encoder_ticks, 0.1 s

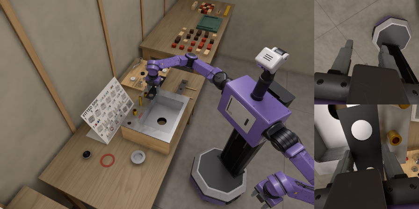R joints 53 84 142 99 39 135 103, 443 -485 292, -1 1 -100, 63 -77 -1, 55. L joints 155 101 52 128 -14 -158 101, 340 398 327, 0 0 -100, 0 -100 0, 51. Torso joints 765. Base. Camera 883 440 1323, -30 -58 -76, -89 45 0
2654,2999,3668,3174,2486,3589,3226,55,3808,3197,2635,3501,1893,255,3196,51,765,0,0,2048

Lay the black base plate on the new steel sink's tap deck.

2858,2832,3510,3052,2343,3676,3183,45,3805,3198,2639,3502,1895,253,3198,51,765,0,0,2048
